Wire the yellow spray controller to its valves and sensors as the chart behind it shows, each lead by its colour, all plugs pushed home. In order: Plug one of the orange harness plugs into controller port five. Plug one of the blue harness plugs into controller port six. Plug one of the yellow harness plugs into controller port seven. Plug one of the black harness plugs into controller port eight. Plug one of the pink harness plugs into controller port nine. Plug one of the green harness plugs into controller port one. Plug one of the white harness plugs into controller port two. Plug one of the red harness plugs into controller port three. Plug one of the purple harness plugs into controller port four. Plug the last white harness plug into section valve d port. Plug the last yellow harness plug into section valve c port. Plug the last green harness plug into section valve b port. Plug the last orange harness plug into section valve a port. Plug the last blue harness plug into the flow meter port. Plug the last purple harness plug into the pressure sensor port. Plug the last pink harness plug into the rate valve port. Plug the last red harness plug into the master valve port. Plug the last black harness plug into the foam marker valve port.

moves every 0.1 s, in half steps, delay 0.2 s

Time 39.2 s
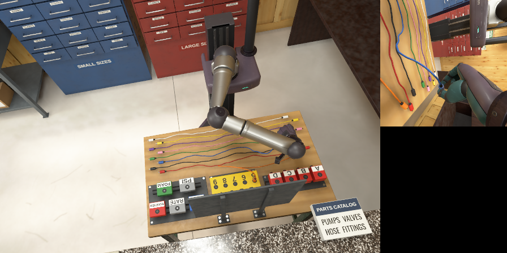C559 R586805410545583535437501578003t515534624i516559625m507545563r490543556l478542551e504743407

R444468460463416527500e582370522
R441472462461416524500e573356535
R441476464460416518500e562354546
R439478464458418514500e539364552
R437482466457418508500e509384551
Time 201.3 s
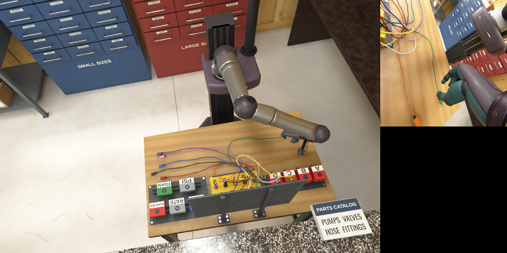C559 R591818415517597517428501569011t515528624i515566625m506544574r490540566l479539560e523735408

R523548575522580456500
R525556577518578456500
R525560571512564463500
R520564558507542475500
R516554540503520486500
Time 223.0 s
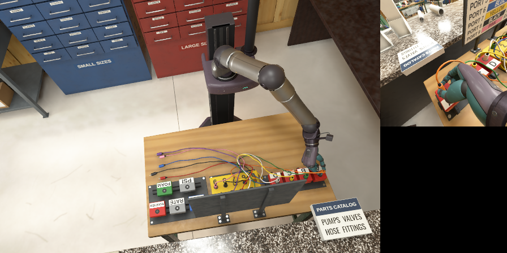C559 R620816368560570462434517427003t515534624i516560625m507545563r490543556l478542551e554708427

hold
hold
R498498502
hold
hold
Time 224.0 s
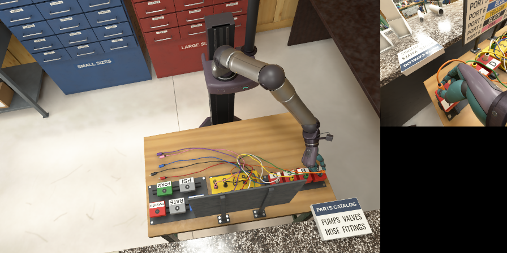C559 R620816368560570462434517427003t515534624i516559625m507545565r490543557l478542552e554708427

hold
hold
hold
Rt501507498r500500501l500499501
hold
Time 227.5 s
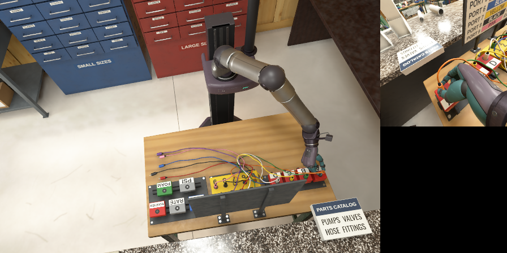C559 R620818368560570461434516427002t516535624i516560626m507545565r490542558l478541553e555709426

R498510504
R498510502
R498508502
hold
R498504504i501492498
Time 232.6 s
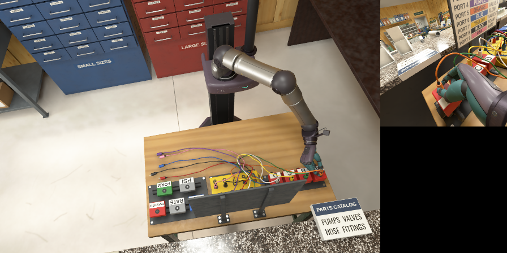C559 R619823369551557436425492434001t519536624i516559626m506545563r490543556l478542551e569723431

R500498502t500499500i500501500
R500496502t500497500i500503500
R500494502t500495500i500504500
Rt498492500i500507499m500501503r500499502l501499504
Rt497493500i499506499m500499504r500498506l500499503
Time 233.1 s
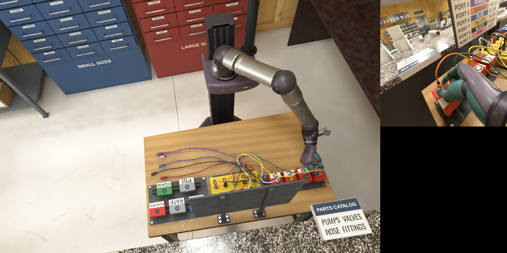C559 R620823369551559437426492434005t519533624i516562626m506545563r490543556l478542551e568722431

Rt497496500i499503499m500499508r500499504l501498506
Ri499500500m500500505r500499503l500499503
Rm500501504r500500502l500500503
R493494507t499504500i500499500m500500505r500499505l501500503
R484486517t501513497i502489497m500499502r500500503l501500501
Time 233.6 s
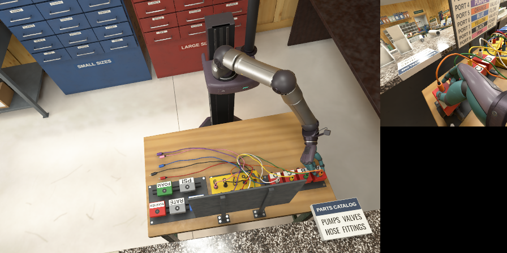C559 R620822369551559437426493433015t516526624i515568625m506544570r490541561l478539556e568722431

R473472529t500505499i501495499m500499503r500500503l501499502
R460456542t501512497i502487497m500500499r500500499l500500499
R449448547t499497501i499503501m500500501r500500501l500500501
R439446544t499493502i498505502
R418452538504498502500i498508502
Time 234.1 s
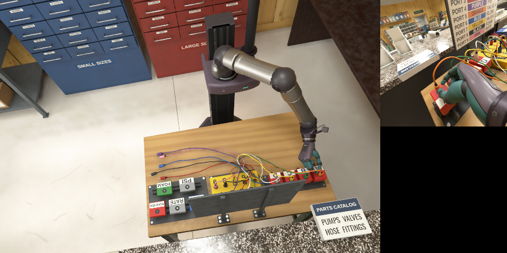C559 R616818373551559437426493433000t516537622i517558623m506543573r490540565l479539558e566714432

R386458533509492507500
R356464530517486514500
R338472528522482520500
R333480524524478524500
R331486522525476529500
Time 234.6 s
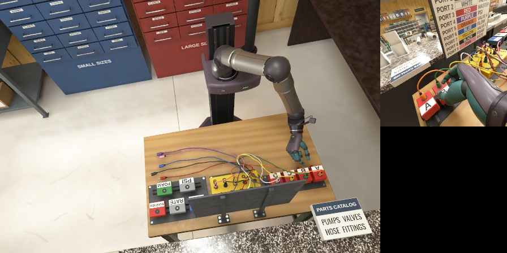C559 R596809381551564443429493430011t515528625i515565625m506543574r490541566l479539559e553698433

R331492518527474531500
R329494517529472535500
R332498516529470537500
R332500516528468541500
R334504514526468543500
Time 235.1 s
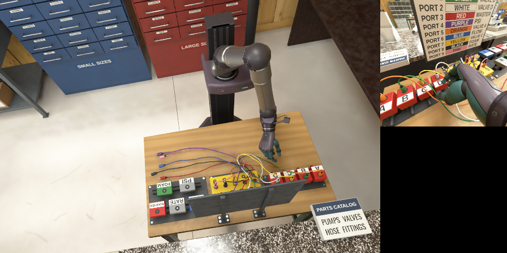C559 R563808385544582464444494417011t515528625i515565625m506543574r490541566l479539559e533683436

R334506512524468545500
R336508512522468546500
R336510512519466548500
R336512512517466550500
R338514512515466552500
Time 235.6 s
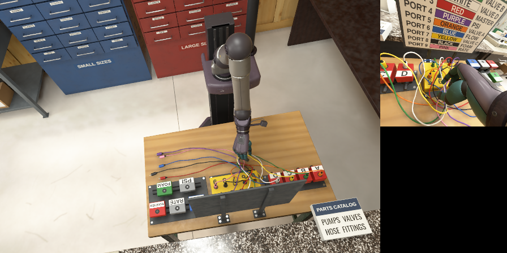C559 R529810388522597487466495406011t515528625i515565625m506543574r490541566l479539559e519676441

R338516512513466552500
R340520514509466551500
R340522514507466551500
R340526516505466549500
R340528514501468548500
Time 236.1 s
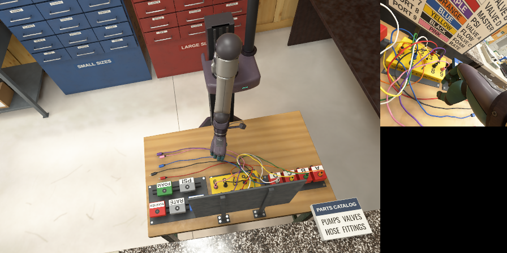C559 R496813391489599498490497401011t515528625i515565625m506543574r490541566l479539559e511678438

R340530514499468546500
R340534516498470544500
R340536516496472542500
R342540517494474538500
R342544517494476536500
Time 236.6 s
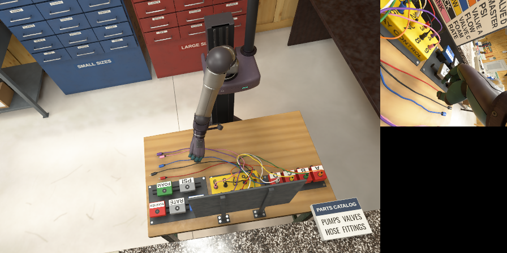C559 R463819393459591493513498401011t515528625i515565625m506543574r490541566l479539559e500689429

R346550515495480528500
R354556514496486520500
R376560512
R409560509
R445550507
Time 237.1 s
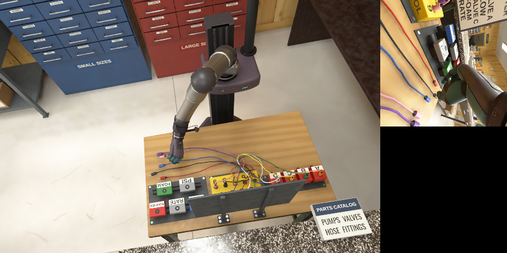C559 R431828395443581484527500404011t515528625i515565625m506543574r490541566l479539559e483706422

R474530503
hold
hold
hold
hold
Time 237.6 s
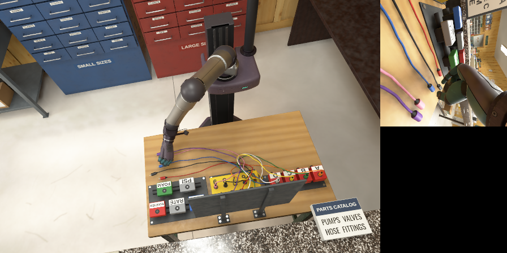C559 R422836396443580483528500404011t515528625i515565625m506543574r490541566l479539559e477713421

hold
hold
R504500504
hold
hold
R502498502
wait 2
R496516500495498512500
R490532497492498523500
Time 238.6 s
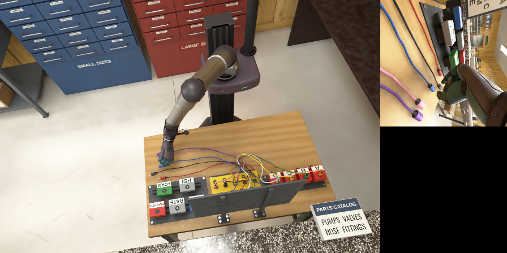C559 R422836396442580483528500404011t515528625i515565625m506543574r490541566l479539559e477713421

R490546497489496535500
R492544499490496537500
R498538502493496529500
R500532504
R500526502
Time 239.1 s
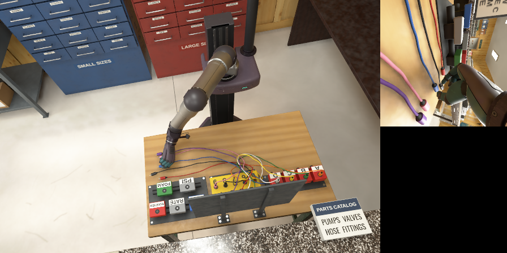C559 R420843395429567477530500405011t515528625i515565625m506543574r490541566l479539559e479727416

R500518502498500502500
R500510502
hold
hold
hold
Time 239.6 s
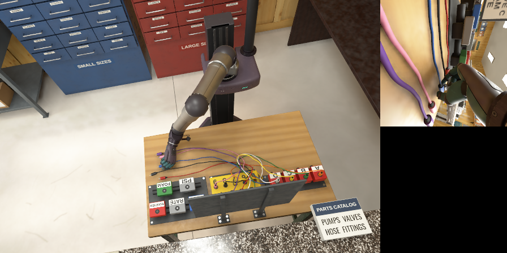C559 R420847395427564476531500405011t515528625i515565625m506543574r490541566l479539559e479732415

Rt500506500i500496501
hold
Rt500506500i500495500
Rt500505500i501493500
Rt501502499i501495499
Rt501508497i502490497m500500499r500500499l500500499
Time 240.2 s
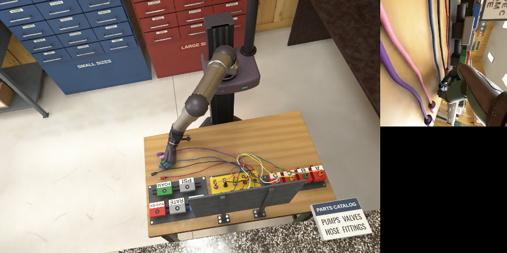C559 R420847395427564476531500405004t515533625i515562626m506543574r490541566l479539559e479732415

Rt501513495i502486494m500500497r500500497l501500497
Rt501516495i502486495
Ri502486495m500500497r500500497
Rm500500497r500500497l500500498
Rt502515495m500500497l500500498
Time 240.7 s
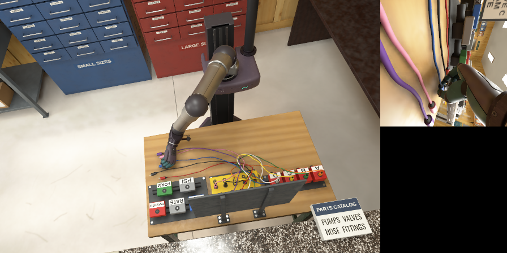C559 R420847395427564476531500405003t515534624i516559625m506543571r490540563l479539557e479732415

Rm500500497r500500497l500500498
Rm500500497r500500497l501501498
hold
R502494502m500500497r500501497l500501498
R504472496500502496500
R509442489503508490500
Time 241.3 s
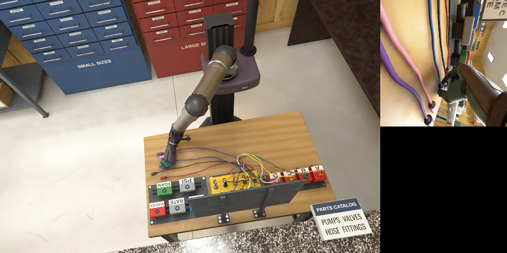C559 R420847395427564476531500405003t515534624i516559626m507544566r490541558l479540553e479732415

R521404466507520471500m500501498r499501499l500501499
R538382445511532451500
R549380428510540435500
R556390421509544429500r500502499
R556406421507546426500
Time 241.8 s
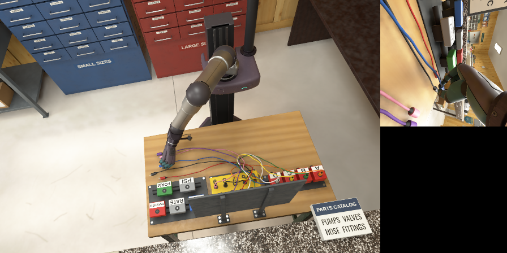C559 R425831388441580489517498401003t515534624i516559626m507545563r490542556l478542551e483708421

R554420421503546426500
R550430423497546427500
R548436422491548429500
R550440421485548428500
R554446419479548428500
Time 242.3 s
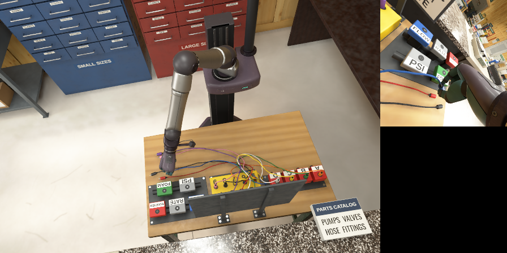C559 R438817373486599502485499401003t515534624i516559626m507545563r490543556l478542551e466691443

R560454418473548427500
R567460416469548429500
R575470411465546430500
R582478406460546434500
R588496402461542442500
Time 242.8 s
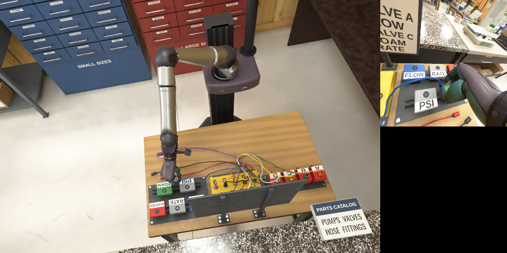C559 R451808355532593481452499412003t515534624i516559626m507545563r490543556l478542551e449700454

R588510402464536452500
R574530421475526469500
R554544443
R529546471
R513540487
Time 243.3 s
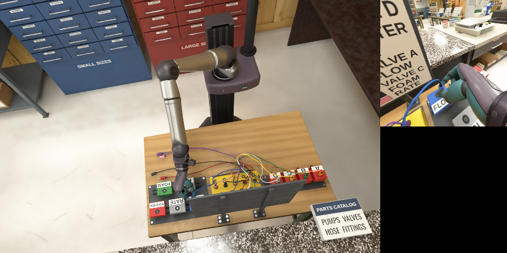C559 R467810336550573454433499425003t515534624i516559626m507545563r490543556l478542551e452710442

R504528498498500500500
hold
hold
hold
hold
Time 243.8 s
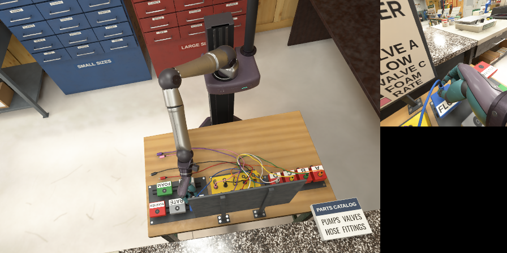C559 R469816334550572453433499426003t515534624i516559626m507545563r490543556l478542551e452715439

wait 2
R504502502505500507500
R506506503507500511500
R506508501507500511500
R504508502
R500508502
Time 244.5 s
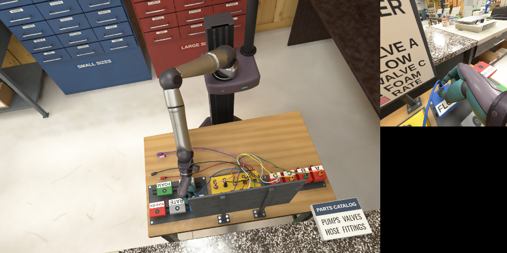C559 R469816334548575455433498426003t515534624i516559626m507545563r490543556l478542551e456713436

R500506504
R502508502
R502510502
R502510502
R502508504
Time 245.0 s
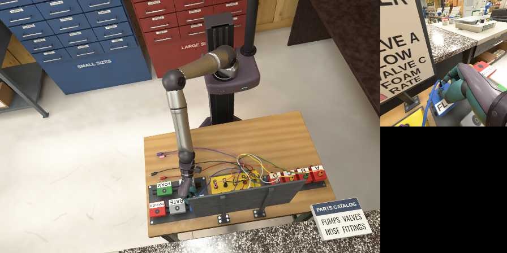C559 R469818334547577456433498426003t515534624i516559626m507545563r490543556l478542551e457714435

R502506504
hold
hold
hold
R502508504t503523491i504479491r500500501
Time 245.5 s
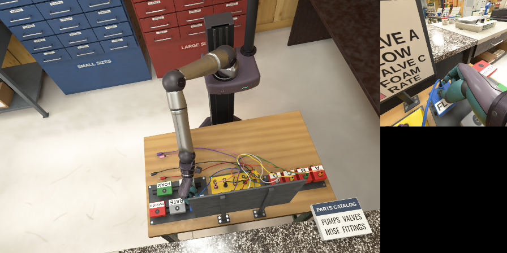C559 R469819334547576455433498426003t515534624i516559626m507545563r490543556l478542551e457714435

R503512506t504530487i506472487
R503514506t504530486i506471486
R503516506i505471486r500500499
R505518507
R505520509
R505524509
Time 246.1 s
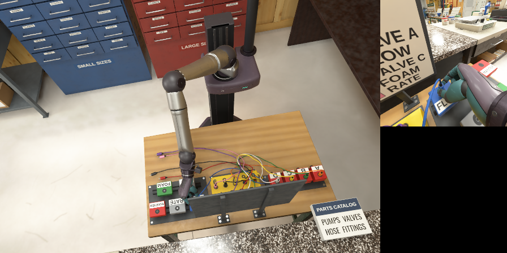C559 R469820334546576455433497426002t517535624i516559625m507545563r490543556l478542551e456715434

R505524509
R507524507t501528487
hold
R507516507
hold
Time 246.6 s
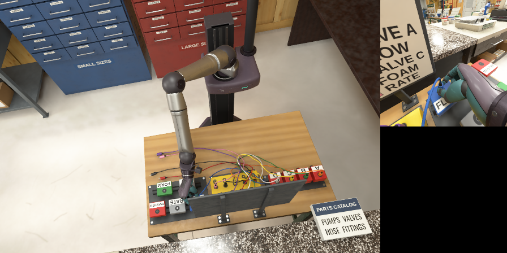C559 R469822335546576454433496426001t518536624i516560625m507545563r490543556l478542551e456717434

hold
R506508505t500515495i503484494
R504500504t500499500i500499500
R504496504t500498500i500502500
R502494502t500496500i499504500
Rt499493500i499506499m500500502r500499502l500499501
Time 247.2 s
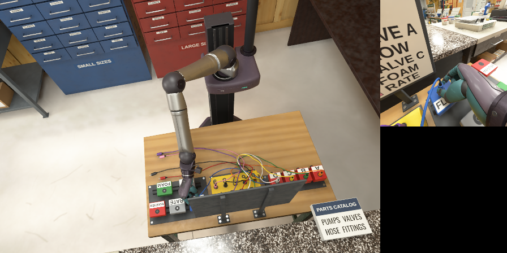C559 R469822335546576455433497426004t518534624i516561626m507545563r490543556l478542551e456716434

Rt498493500i499506499m500499505r500497503l500498504
Ri500503500m500499504r500499505l500499503
Rt498498500i500501500m500499507r500499503l501499505
Rr500500502l501499504
R502498502m500500505r500501504l501499504
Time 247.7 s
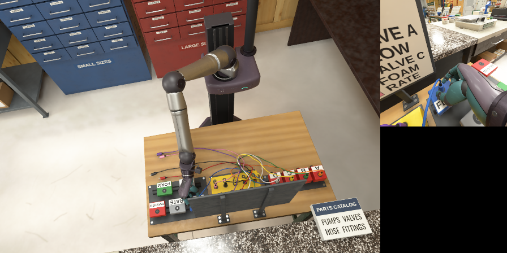C559 R469821335547577456433498426014t517527624i515568625m507544567r490541560l478540554e456715435

R497494508r500500504l500500502
R488484515m499500502l500500502
R473470528
R460456540r500499501
R451448549502498502500r500499501
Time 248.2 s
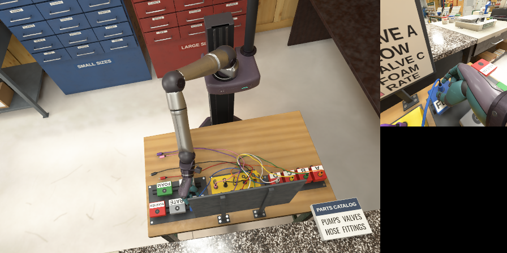C559 R468820336547577456433498426014t516526624i515568625m506543573r490541565l479539559e455714437

R449442553504496504500
R443446567511488513500r500500501
R433450588522476526500
R425460609532464541500
R422476621537456554500
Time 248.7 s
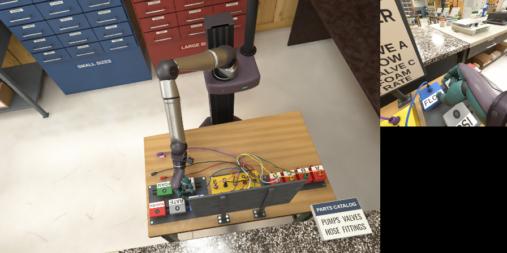C559 R458810346545580459435498424014t516526624i515568625m506543574r490540566l479539560e448705451

R426492621536452562500
R432506618534452566500
R438516617530450567500
R442524615525450569500
R446532615521450570500
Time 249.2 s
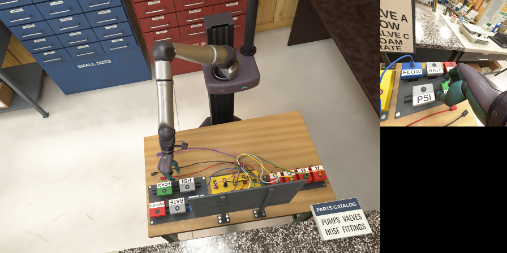C559 R442808370517598490462497408014t516526624i515568625m506543574r490540566l479539560e450693462

R448540617515450572500e613456411
R446546619509450573500e603486396
R441556627503452575500e566526400
R437568626499456570500e523562410
R438582622498462562500e479594426
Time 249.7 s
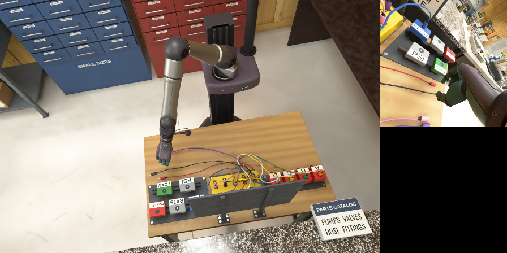C559 R430816393471596500497499400014t515526624i515568625m506543574r490540566l479539560e468687447

R450586600497472546500
R465584571
R482566542499492512500
R492540521
hold
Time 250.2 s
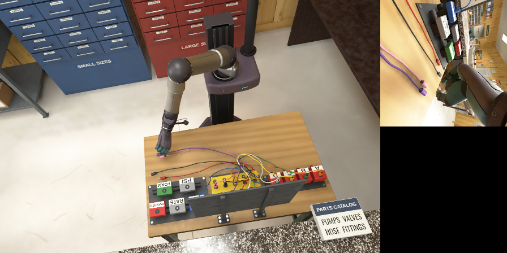C559 R419831413442581489519500402014t515526624i515568625m506543574r490540566l479539560e462705436

hold
hold
hold
R495518506497502512500
R489536511495506526500
R489552513492506535500
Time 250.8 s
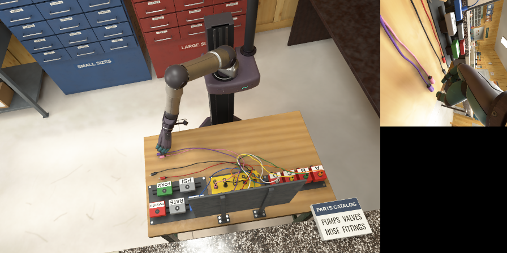C559 R418835414441580488520500402014t515526624i515568625m506543574r490540566l479539560e460708435

R491550511494508538500
R495538510495506530500
R499524506
R499514508
R499510508
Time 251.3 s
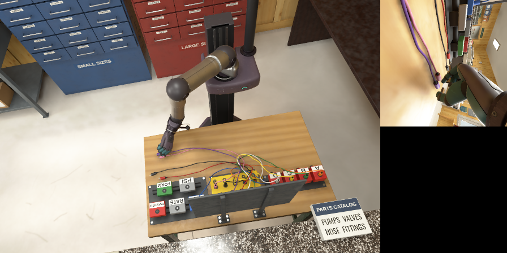C559 R415843416426566488515500401014t515526624i515568625m506543574r490540566l479539560e460723428

R499510508
R499512508
R499514506
R500514504i500499500
hold
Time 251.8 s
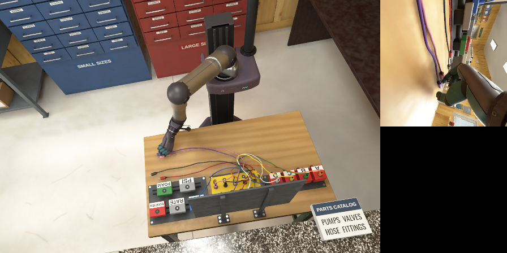C559 R415846417424564488515500401014t515526624i515568625m506543574r490540566l479539560e459726428

Ri500500501
Ri500501501
Ri500502501
hold
Ri500503501
